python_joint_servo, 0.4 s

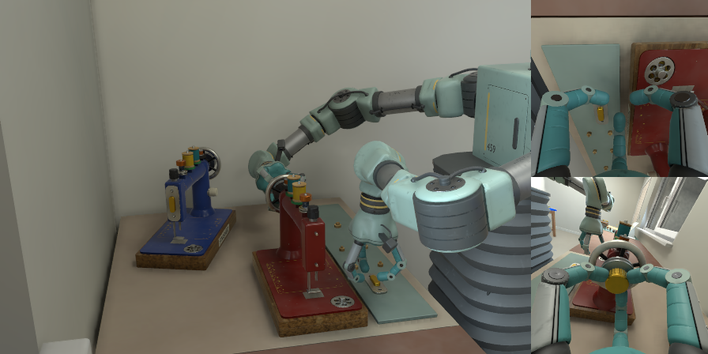R joints 81 45 -119 58 -14 102 129, 539 -211 167, -6 100 1, 97 6 -24, 26, tips 0 -24 132, 17 9 132, -15 12 132. L joints 79 29 -90 121 -139 106 92, 406 73 66, 6 -6 -100, 84 54 2, 32, tips 0 24 133, 21 -12 132, -20 -12 132. Torso joints 349. Base. Camera 711 1112 600, -10 -95 -29, -99 11 -3
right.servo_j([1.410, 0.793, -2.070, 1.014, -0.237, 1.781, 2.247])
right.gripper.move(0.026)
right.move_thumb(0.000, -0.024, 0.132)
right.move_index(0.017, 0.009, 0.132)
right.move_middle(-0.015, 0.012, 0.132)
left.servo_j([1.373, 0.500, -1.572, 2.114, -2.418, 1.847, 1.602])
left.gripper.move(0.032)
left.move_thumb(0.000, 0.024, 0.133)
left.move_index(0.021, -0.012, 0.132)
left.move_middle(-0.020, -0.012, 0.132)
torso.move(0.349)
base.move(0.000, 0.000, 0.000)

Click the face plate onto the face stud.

right.servo_j([1.412, 0.796, -2.071, 1.022, -0.235, 1.777, 2.254])
right.gripper.move(0.011)
right.move_thumb(0.001, -0.008, 0.123)
right.move_index(0.003, -0.003, 0.120)
right.move_middle(-0.009, -0.007, 0.121)
left.servo_j([1.405, 0.252, -1.690, 2.052, -2.366, 1.815, 1.315])
left.move_middle(-0.021, -0.012, 0.132)
